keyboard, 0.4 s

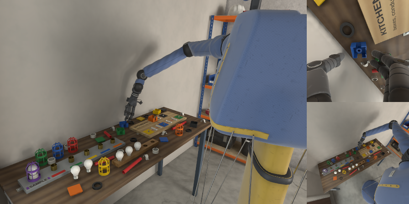R -184 656 1547, -33 94 -8, 31 2 -95, 76, tips 0 -50 176, 15 48 178, -15 48 178. Base. Camera 744, 2 32 95, 100 -5 0

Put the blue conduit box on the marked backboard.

> a3 f6 s1
